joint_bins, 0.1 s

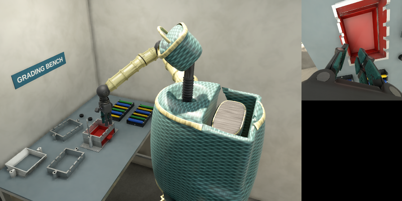R joints 115 49 48 113 98 63 -7, 674 -253 127, -1 1 -100, 89 -45 -1, 31. Torso joints 699. Base. Camera -201 869 1084, 38 -78 -50, -90 -43 -1

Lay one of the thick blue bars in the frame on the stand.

131 136 124 133 124 127 140 71 128 128 128 128
